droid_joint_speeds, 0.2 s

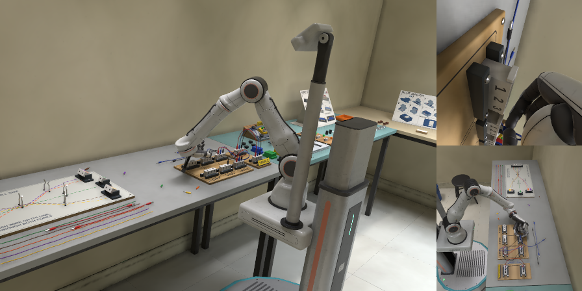R joints -23 31 113 -110 88 40, 600 -61 62, -18 -92 -36, 98 -19 1, 0, tips 23 56 155, 26 76 157, 10 64 89, -15 61 80, -31 59 72. Torso joints 414. Base. Camera -763 1511 785, 61 -73 -31, -74 -66 12

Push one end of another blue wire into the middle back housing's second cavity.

[0.01, 0.04, 0.00, -0.01, -0.01, 0.04, 1.00, 0.000, 0.000, 0.000, 0.000, 0.000, 0.000, 0.000, 0.000, 0.000, 0.000, 0.000, 0.000, 0.000, 0.000, 0.000, 0.000, 0.000, 0.000, 0.00]
